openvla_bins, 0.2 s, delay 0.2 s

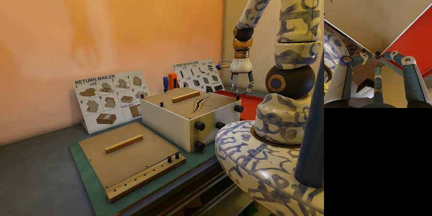R 344 -72 806, 8 93 35, 71 -30 64, 33, tips 0 -24 147, 21 12 147, -21 13 146. Base. Camera 434, -7 -93 -35

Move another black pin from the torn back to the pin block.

128 133 130 128 128 128 15 128 128 128 126 127 128 130 127 128 128 128 128
